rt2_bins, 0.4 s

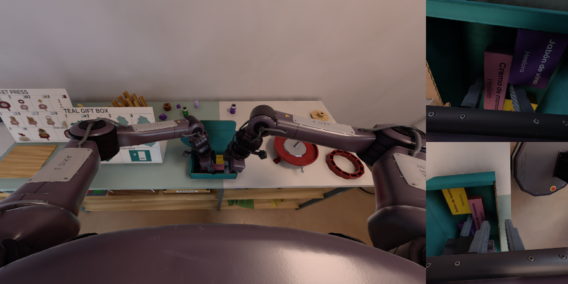R 398 -62 137, 0 26 -97, -100 0 0, 26. L 455 6 22, -12 -25 -96, 99 0 -13, 42. Base. Head 0 54. Camera 129 -1 700, 58 0 -81, 0 -100 0

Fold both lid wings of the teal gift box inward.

0 131 122 133 128 128 129 195 126 128 153 128 128 127 157 128 128 128 128 128
